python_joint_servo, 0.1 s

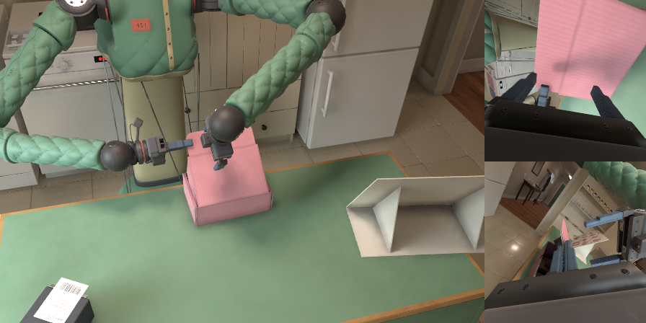R joints 49 46 -60 113 142 -33 52, 688 0 194, 0 100 0, 60 0 80, 2. L joints 103 26 -109 86 132 -97 -33, 757 55 219, -58 -3 -82, 82 3 -58, 105. Torso joints 721. Base. Camera 1786 -205 1092, -71 24 -66, 30 95 3
right.servo_j([0.858, 0.802, -1.054, 1.972, 2.470, -0.581, 0.900])
right.gripper.move(0.002)
left.servo_j([1.797, 0.458, -1.898, 1.496, 2.309, -1.689, -0.571])
left.gripper.move(0.105)
torso.move(0.721)
base.move(0.000, 0.000, 0.000)

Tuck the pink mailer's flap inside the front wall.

right.servo_j([0.863, 0.805, -1.059, 1.976, 2.466, -0.575, 0.907])
right.gripper.move(0.000)
left.servo_j([1.773, 0.435, -1.910, 1.503, 2.306, -1.689, -0.592])
base.move(0.000, 0.000, 0.001)
